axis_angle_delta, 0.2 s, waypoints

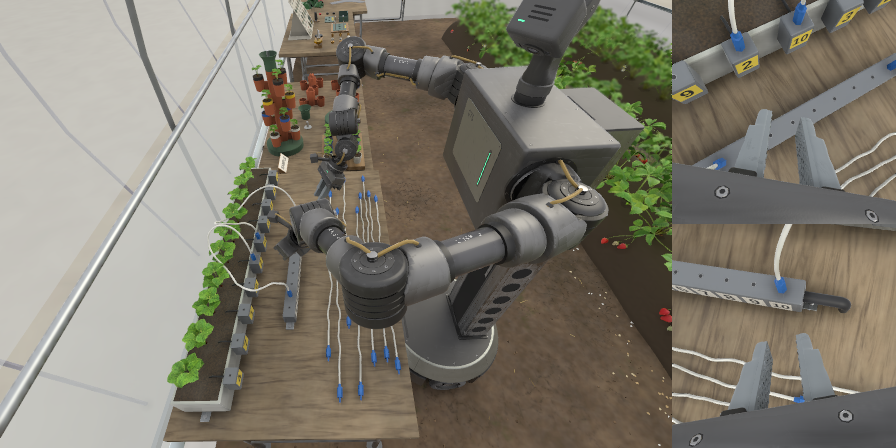R 540 -182 125, 50 19 -84, 36 -93 1, 23. L 631 80 170, 42 -37 -83, -67 -74 -1, 23. Base. Camera 474 627 884, 1 -66 -75, -100 3 -4

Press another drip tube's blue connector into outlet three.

right position: -1.0 -2.3 0.5; rotation: -0.29 0.65 0.70 16.4
left position: -2.4 4.5 0.1; rotation: 0.58 0.59 -0.55 15.3
